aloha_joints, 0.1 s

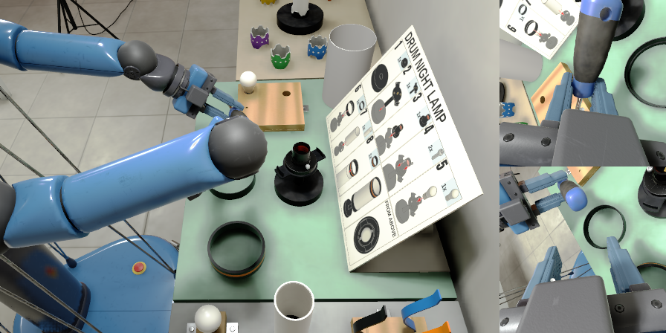R joints -14 11 91 43 -96 -37, 463 37 1013, -12 67 -73, 81 -35 -46, 58. L joints -4 -23 107 -2 -32 -55, 456 194 939, 78 -3 -62, -55 -50 -67, 26. Torso joints 832. Base. Camera 525 -444 1554, -4 62 -78, 100 1 -5
[-0.069, -0.409, 1.874, -0.042, -0.563, -0.964, 0.28, -0.245, 0.187, 1.592, 0.755, -1.675, -0.640, 0.62, 0.832, 0.000, 0.000, 0.000]

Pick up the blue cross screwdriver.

[-0.138, -0.420, 1.845, -0.168, -0.413, -0.743, 0.00, -0.233, 0.286, 1.348, 0.951, -1.608, -0.866, 0.62, 0.832, 0.000, 0.000, 0.000]
